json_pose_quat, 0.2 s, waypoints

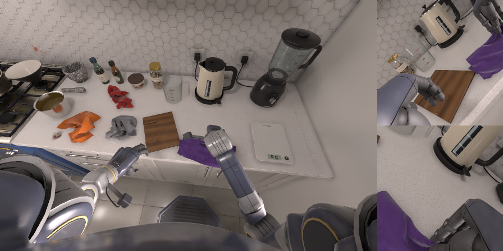R 410 -58 489, -2 1 -100, 100 -10 -2, 0, tips 14 39 126, 21 52 126, 3 50 127, -12 47 122, -28 49 110. L 265 214 544, 24 -8 -97, -92 29 -26, 59, tips 15 -10 124, 24 -84 125, 6 -84 125, -10 -40 66, -21 -39 59. Base. Head 6 57. Camera 100 8 1095, 54 5 -84, 10 -100 0
{"right": {"position": [0.410, -0.058, 0.489], "rotation": [0.009, -0.741, -0.672, 0.005], "gripper": 0.000, "thumb": [0.014, 0.039, 0.126], "index": [0.021, 0.052, 0.126], "middle": [0.003, 0.050, 0.127], "ring": [-0.012, 0.047, 0.122], "little": [-0.028, 0.049, 0.110]}, "left": {"position": [0.265, 0.214, 0.544], "rotation": [0.074, -0.585, 0.801, -0.106], "gripper": 0.059, "thumb": [0.015, -0.010, 0.124], "index": [0.024, -0.084, 0.125], "middle": [0.006, -0.084, 0.125], "ring": [-0.010, -0.040, 0.066], "little": [-0.021, -0.039, 0.059]}, "base": [0.000, 0.000, 0.000], "head": [0.098, 0.999]}

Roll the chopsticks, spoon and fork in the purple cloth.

{"right": {"thumb": [0.017, 0.061, 0.118], "index": [0.020, 0.039, 0.121], "middle": [0.004, 0.042, 0.123]}, "left": {"index": [0.024, -0.083, 0.125], "ring": [-0.010, -0.040, 0.065], "little": [-0.021, -0.040, 0.059]}}
